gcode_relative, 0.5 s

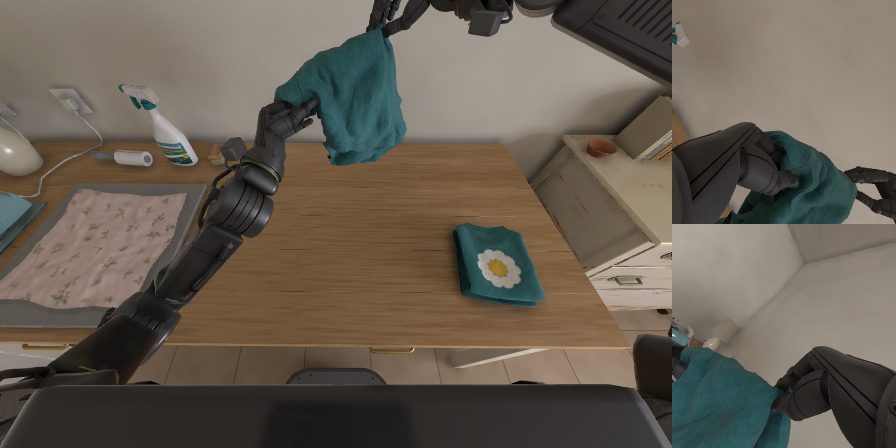R 576 -61 1278, 35 55 -76, 41 64 65, 0, tips 11 30 105, 18 43 106, 2 42 107, -10 38 103, -24 40 92. L 513 46 1201, 51 -81 29, -84 -54 0, 0, tips 12 -30 106, 18 -42 106, 3 -42 107, -10 -38 102, -23 -39 92. Base. Head 0 54. Camera 127 0 1403, 58 0 -81, 0 -100 0

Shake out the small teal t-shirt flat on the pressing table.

T1 G91 G1 X-0.9 Y-3.5 Z-4.0
T2 G91 G1 X0.0 Y3.3 Z26.0 A13.9 B-6.2 C-5.2 S0.0
